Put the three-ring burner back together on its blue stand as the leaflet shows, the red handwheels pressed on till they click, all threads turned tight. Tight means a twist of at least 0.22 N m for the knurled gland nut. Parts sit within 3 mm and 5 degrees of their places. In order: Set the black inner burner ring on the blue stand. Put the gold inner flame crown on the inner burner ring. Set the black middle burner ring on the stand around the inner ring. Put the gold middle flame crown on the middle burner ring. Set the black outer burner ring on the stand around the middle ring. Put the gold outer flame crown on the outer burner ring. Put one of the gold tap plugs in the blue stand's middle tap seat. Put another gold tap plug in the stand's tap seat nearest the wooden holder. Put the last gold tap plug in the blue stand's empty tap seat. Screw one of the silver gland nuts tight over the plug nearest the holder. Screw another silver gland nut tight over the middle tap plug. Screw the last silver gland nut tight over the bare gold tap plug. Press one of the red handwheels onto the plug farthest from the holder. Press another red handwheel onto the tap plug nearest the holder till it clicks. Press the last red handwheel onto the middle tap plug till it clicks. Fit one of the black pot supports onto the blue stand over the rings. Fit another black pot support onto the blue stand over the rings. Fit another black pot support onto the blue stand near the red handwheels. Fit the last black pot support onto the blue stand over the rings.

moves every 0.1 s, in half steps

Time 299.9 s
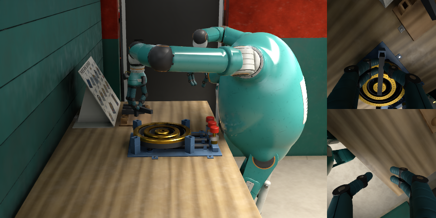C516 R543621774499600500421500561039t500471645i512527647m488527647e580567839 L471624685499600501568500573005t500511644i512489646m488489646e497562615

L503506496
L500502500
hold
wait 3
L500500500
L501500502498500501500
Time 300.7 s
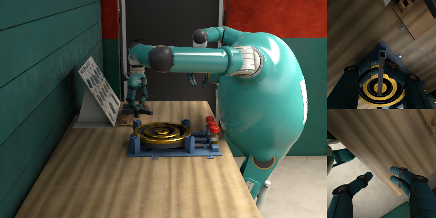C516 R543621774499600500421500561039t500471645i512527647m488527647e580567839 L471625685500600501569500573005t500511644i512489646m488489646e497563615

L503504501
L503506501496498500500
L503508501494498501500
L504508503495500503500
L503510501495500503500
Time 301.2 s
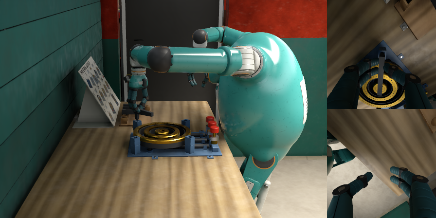C516 R543621774500600500421500561039t500471645i512527647m488527647e580567839 L472627685498600497568503573005t500511644i512489646m488489646e496564617

L502510499t500473484i500523488
L500510500
L500510500
L500510500
L500510500
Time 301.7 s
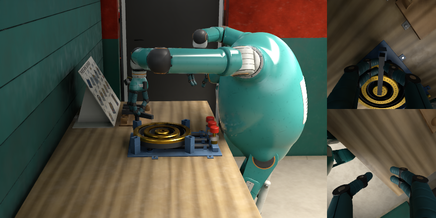C516 R543621774500600500421500561039t500471645i512527647m488527647e580567839 L472630685497600496568505573005t500511644i512489646m488489646e496565617

L500510500
L500510500
L500510500
L500510500
L500510500
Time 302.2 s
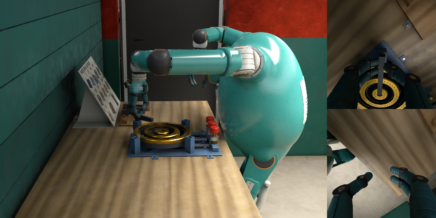C516 R543621774500600500421500561039t500471645i512527647m488527647e580567839 L472633685497600496568505573005t500511644i512489646m488489646e496566618

L500510500
L502510499
L502510499
L500510500
L500510500
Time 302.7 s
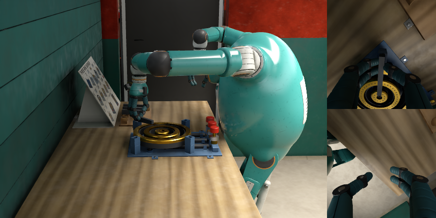C516 R543621774499600500421500561039t500471645i512527647m488527647e580567839 L472635685497600496568505573005t500511644i512489646m488488646e496568618

R500500500 L500498500
hold
L500500500
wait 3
Lt500475486
Lt500487494i500511495m500511495
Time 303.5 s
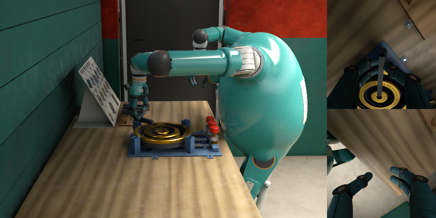C516 R543621774500600500421500561039t500471645i512527647m488527647e580567839 L472635685497600496568505573005t500511644i512489646m488489646e496568618

Lt500501500i500500501m500500501
Lt500502500i500498500m500498500
Lt500502500i500497500m500497500
Lt500503499i500497499m500497499
Lt500505500i500495500m500496500
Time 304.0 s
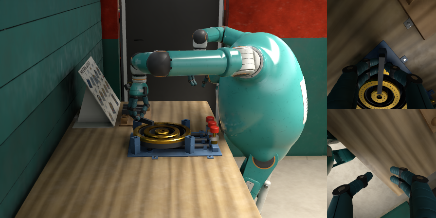C516 R543621774500600500421500561039t500471645i512527647m488527647e580567839 L472635685498600496568505573012t500515645i512486646m488485646e496568618

Lt500505500m500496500
Lt500503501
L500498500t500502501
L500494500500498500500i500499500
L499482503500494500500t500503500i500497500m500497500
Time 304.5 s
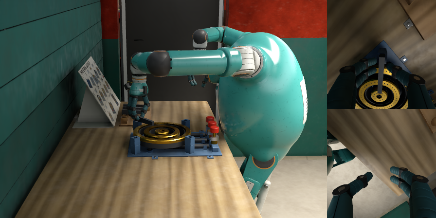C516 R543621774500600500421500561039t500471645i512527647m488527647e580567839 L472634685498600496567505574021t500520645i512482647m488481646e496567618

L496468509500490500500t500503500i500497500
L492462527503484501500
L485464551503476501500
L475476572503468501500
L471488589504466503500
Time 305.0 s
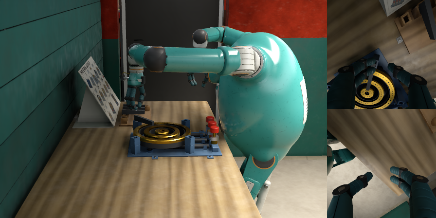C516 R543621774500600500421500561039t500471645i512527647m488527647e580567839 L468626698498600497550503587027t500523645i512479647m488479646e493565627

L468498597502466504500
L467500599502464504500
L468500601504464503500
L468500601504464503500
L470506596504466503500
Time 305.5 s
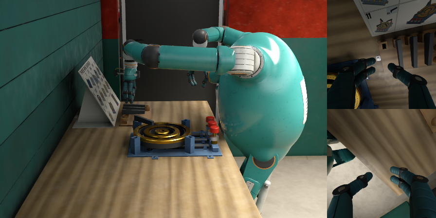C516 R543621774500600500421500561039t500471645i512527647m488527647e580567839 L459626725497600498519502598027t500523645i512479647m488479646e489567654

L471514586504466503500
L477522567504470503500
L486530542504478503500
L493528520502486504500
L497520506501492502500
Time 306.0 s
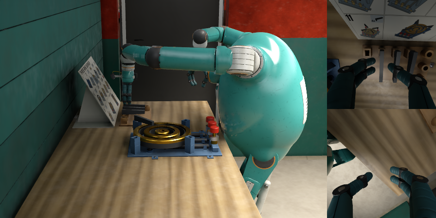C516 R543621774500600500421500561039t500471645i512527647m488527647e580567839 L455632738496600500499500600027t500523645i512479647m488479646e492571672

L498510501
hold
hold
L500500500
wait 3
L500504500
L500508500
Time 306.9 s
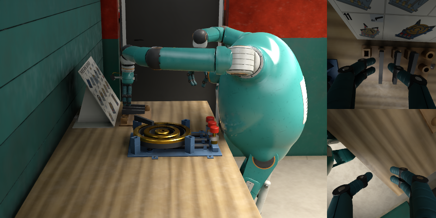C516 R543621774500600500421500561039t500471645i512527647m488527647e580567839 L455634738495600500498500600027t500523645i512479647m488479646e492572672

L500520500
L498532501500498500500t500496500i500504500m500504500
L498538501t500495500i500505500m500505500
L498536501i500505500
L499526498t500495500i500505500m500505500
